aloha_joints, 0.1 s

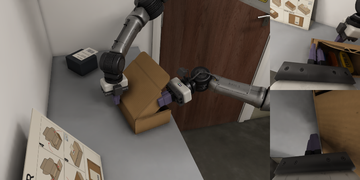R joints 57 4 -84 49 62 -72 133, 583 -23 62, 0 0 -100, -100 -9 0, 0. L joints 0 19 -47 105 -58 -56 78, 448 109 121, 96 9 -25, 9 -100 -1, 2. Torso joints 592. Base. Camera 743 689 686, -25 -74 -62, -94 33 -1
[0.000, 0.332, -0.820, 1.839, -1.018, -0.972, 1.358, 0.02, 1.001, 0.072, -1.461, 0.860, 1.088, -1.253, 2.315, 0.00, 0.592, 0.000, 0.000, 0.000]

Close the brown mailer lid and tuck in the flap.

[-0.001, 0.333, -0.819, 1.838, -1.025, -0.969, 1.366, 0.00, 0.982, 0.064, -1.463, 0.840, 1.076, -1.233, 2.311, 0.00, 0.592, 0.000, 0.000, 0.000]
